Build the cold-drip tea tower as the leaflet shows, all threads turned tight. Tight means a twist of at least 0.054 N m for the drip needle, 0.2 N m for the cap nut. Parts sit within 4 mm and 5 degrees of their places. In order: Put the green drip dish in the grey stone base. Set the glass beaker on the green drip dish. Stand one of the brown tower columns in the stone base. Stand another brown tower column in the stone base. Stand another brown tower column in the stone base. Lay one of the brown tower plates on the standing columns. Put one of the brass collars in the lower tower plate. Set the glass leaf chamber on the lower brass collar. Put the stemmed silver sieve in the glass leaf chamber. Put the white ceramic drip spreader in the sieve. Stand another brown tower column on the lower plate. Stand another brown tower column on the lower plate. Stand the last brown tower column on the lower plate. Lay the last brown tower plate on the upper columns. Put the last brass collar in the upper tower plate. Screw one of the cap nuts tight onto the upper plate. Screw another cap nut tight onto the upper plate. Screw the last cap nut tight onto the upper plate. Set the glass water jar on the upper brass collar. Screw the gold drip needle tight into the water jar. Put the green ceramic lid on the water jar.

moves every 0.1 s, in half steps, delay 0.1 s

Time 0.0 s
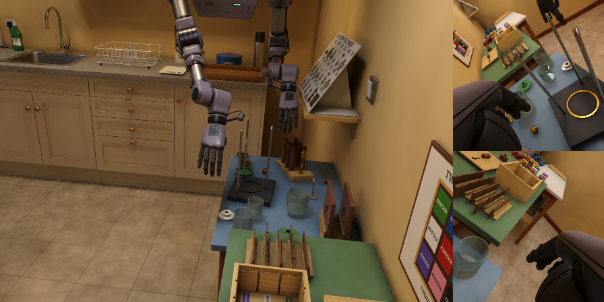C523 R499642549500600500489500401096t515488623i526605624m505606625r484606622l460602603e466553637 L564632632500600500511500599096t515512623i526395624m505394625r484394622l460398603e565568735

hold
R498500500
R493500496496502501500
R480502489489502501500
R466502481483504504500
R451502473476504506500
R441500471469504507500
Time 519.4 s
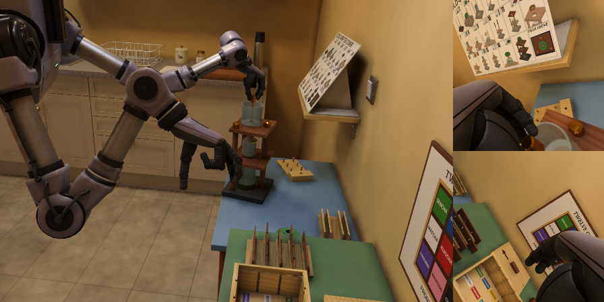C523 R495591427513595472598492517089t515495624i525599625m505599625r489540566l473538559e420612424 L530596604500600499427499432019t515470625i522436625m505436626r489460566l473463559e440579563

L502498500502398500500t500497500i500501500m500503500
L500498502501418502500t500494500i500504500m500505500
L500498500501446502500m500505500
L500500500502494500500t500499499i500504500
L500502500502540500500t502487495i500504498m500506497r500500499l500500499
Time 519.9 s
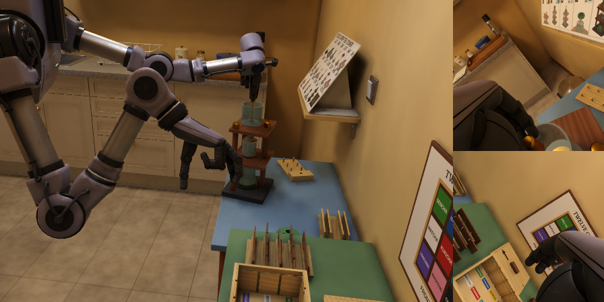C523 R495591427513595472598492517089t515495624i525599625m505599625r489540566l473538559e420612424 L530595604500600500489500401013t514467625i522439625m505440626r489460566l473463559e449563557

L498504500500574502500t503477491i499509497m500510495r500500497l500500498
L500502500500594502500t503476491i499508497l500500497
L500502500500604500500t503473489i499512496m500512494r500500497
L498504500500606498500t503472488i499513495m500513493r500500497l500500498
L498504500498604500500t503473489l500500498
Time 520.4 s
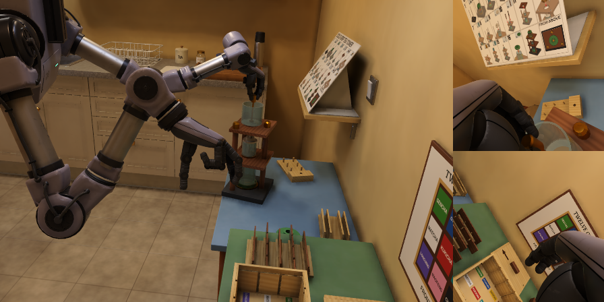C523 R495591427513595472598492517089t515495624i525599625m505599625r489540566l473538559e420612424 L530596604500600500423500436009t515465624i522440625m505441625r489460562l473463556e442577561

L500504500498602500500t503475489i499512495m500512494r500500497l500500498
L500504500498604500500t503475490i499511496m500511495r500499497l500499498
L500504500498606501500t503477491i499510497l500499498
L500506500498602501500m500510495r500499498l500499498
L498506500498598500500t502484495i499507498m500507497
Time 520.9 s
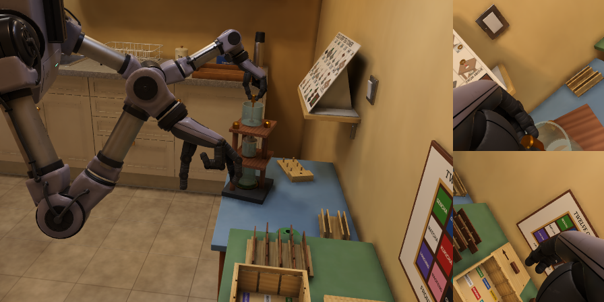C523 R495592427513595472598492517089t515495624i525599625m505599625r489540566l473538559e420612424 L530596604500600501403499526009t515465624i522440625m505441625r488459558l473462553e439575576

L498506500498580500500t500495499i500502499m500502499r500500501l500500501
L499506498498556501500t499500500i500500499m500499500
L499506498498518501500t500500499i500499500
L499504498498478501500t500500499i500499500m500498500
L499504498500444502500i500499500
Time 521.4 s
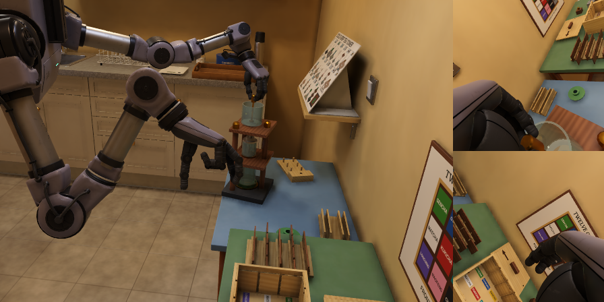C523 R495591427513595472598492517089t515495624i525599625m505599625r489540566l473538559e420612424 L530596604500600501426500567013t515468624i522438625m505440625r488459559l473462554e445556583

L501500496500418500500t500501500i500498500m500498500
L500498498498400500500
L500498498498396500500
L502498500500392500500i500501500
L502498500502394500500m500499500r500501501l500501501
